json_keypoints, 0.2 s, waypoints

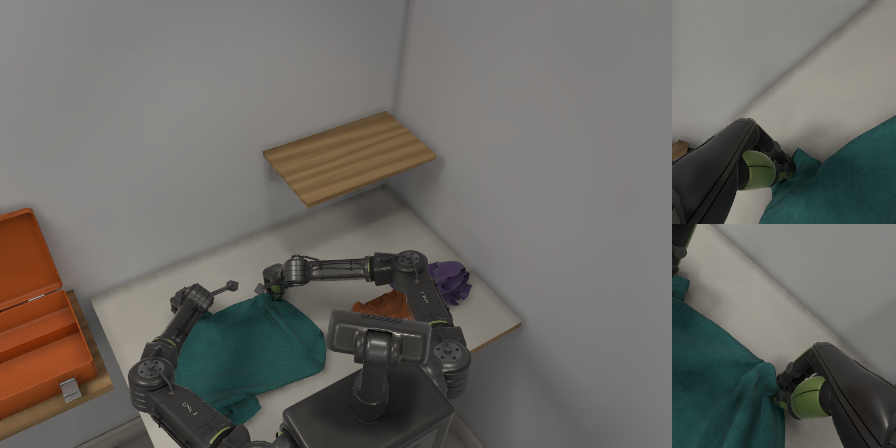R 619 -117 16, 0 0 -100, 100 2 0, 0, tips 14 41 125, 23 52 126, 4 52 126, -13 47 122, -27 49 109. L 665 107 16, 1 -1 -100, -100 1 -1, 0, tips 13 -44 125, 21 -48 125, 2 -51 127, -12 -47 122, -28 -49 109. Base. Camera -413 401 1429, 59 -41 -70, -54 -84 5
{"right": {"points": [618.9, -116.8, 136.2, 609.4, -117.0, 16.2, 629.4, -116.7, 16.3], "thumb": [14.1, 41.2, 124.5], "index": [23.2, 52.5, 126.2], "middle": [4.1, 52.2, 126.0], "ring": [-12.8, 47.1, 121.8], "little": [-27.2, 48.8, 109.5]}, "left": {"points": [664.4, 107.7, 136.1, 655.2, 107.1, 16.0, 675.2, 106.9, 16.1], "thumb": [13.3, -44.3, 125.0], "index": [20.6, -48.4, 125.0], "middle": [1.9, -50.5, 126.5], "ring": [-12.4, -47.1, 121.9], "little": [-28.0, -49.4, 108.7]}, "base": [0.0, 0.0, 0.000]}

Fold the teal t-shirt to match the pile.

{"right": {"points": [619.0, -117.5, 131.6, 609.2, -118.0, 11.6, 629.2, -117.7, 11.6], "thumb": [17.2, 62.7, 115.9], "index": [20.3, 38.7, 120.6], "middle": [4.6, 44.8, 122.2], "ring": [-12.8, 47.6, 121.7], "little": [-28.0, 49.6, 109.4]}, "left": {"points": [665.6, 109.5, 130.8, 655.8, 109.3, 10.8, 675.8, 109.1, 10.9], "thumb": [16.8, -68.3, 116.1], "index": [19.2, -36.1, 119.9], "middle": [4.9, -40.6, 122.6], "ring": [-12.4, -47.5, 121.8], "little": [-27.9, -49.3, 108.7]}, "base": [-0.1, 0.2, 0.000]}
